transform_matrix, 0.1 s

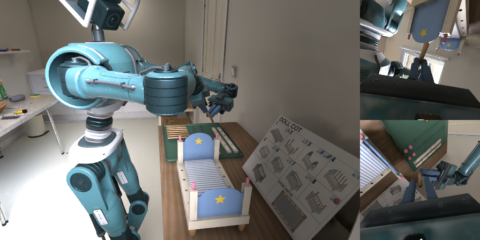R 428 23 1103, 37 55 -75, -1 81 59, 24. L 459 69 1055, -56 -76 -34, 81 -58 -3, 8. Base. Camera 360 -794 1352, -4 94 -35, 100 4 0
right matrix: -0.930 -0.013 0.368 0.428 0.208 0.807 0.553 0.023 -0.304 0.591 -0.747 1.103; gripper: 0.024
left matrix: 0.172 0.814 -0.555 0.459 0.297 -0.580 -0.758 0.069 -0.939 -0.034 -0.342 1.055; gripper: 0.008
base: 0.000 0.000 0.000

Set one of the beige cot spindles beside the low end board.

right matrix: -0.929 -0.013 0.369 0.428 0.208 0.806 0.553 0.023 -0.305 0.591 -0.747 1.104; gripper: 0.000
left matrix: 0.173 0.814 -0.555 0.459 0.297 -0.580 -0.758 0.069 -0.939 -0.034 -0.342 1.055; gripper: 0.000
